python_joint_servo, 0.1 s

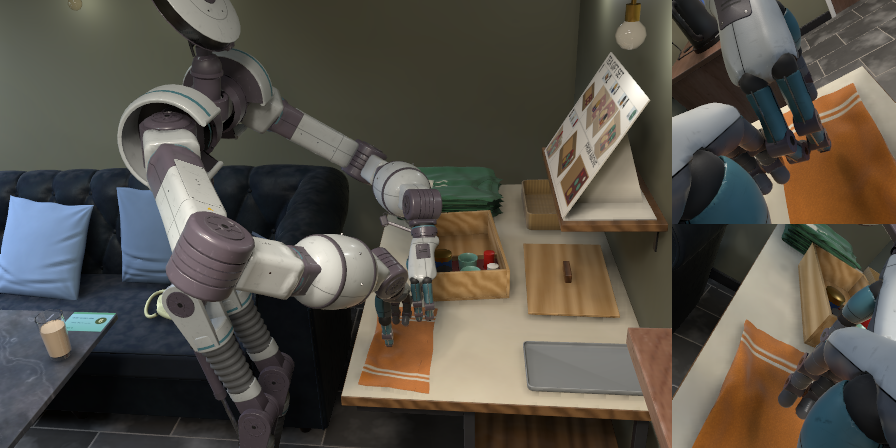R joints 92 63 -117 117 95 -30 -39, 481 -195 84, 0 -1 -100, 17 99 -1, 67, tips 21 14 153, 30 102 155, 6 101 154. L joints 55 29 -67 105 63 -62 -17, 536 -90 84, -1 0 -100, -17 99 0, 67, tips 21 -14 153, 30 -101 155, 6 -102 155. Torso joints 556. Base. Camera 677 -1515 1025, -21 87 -44, 98 18 -9
right.servo_j([1.614, 1.106, -2.035, 2.038, 1.665, -0.526, -0.685])
right.gripper.move(0.067)
right.move_thumb(0.021, 0.014, 0.153)
right.move_index(0.030, 0.102, 0.155)
right.move_middle(0.006, 0.101, 0.154)
left.servo_j([0.956, 0.510, -1.166, 1.840, 1.096, -1.080, -0.289])
left.gripper.move(0.067)
left.move_thumb(0.021, -0.014, 0.153)
left.move_index(0.030, -0.101, 0.155)
left.move_middle(0.006, -0.102, 0.155)
torso.move(0.556)
base.move(0.000, 0.000, 0.000)

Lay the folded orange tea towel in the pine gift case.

right.servo_j([1.592, 1.053, -2.059, 2.068, 1.616, -0.514, -0.693])
right.gripper.move(0.068)
right.move_middle(0.005, 0.102, 0.154)
left.servo_j([0.972, 0.441, -1.204, 1.769, 1.143, -1.080, -0.407])
left.gripper.move(0.068)
left.move_index(0.030, -0.102, 0.154)
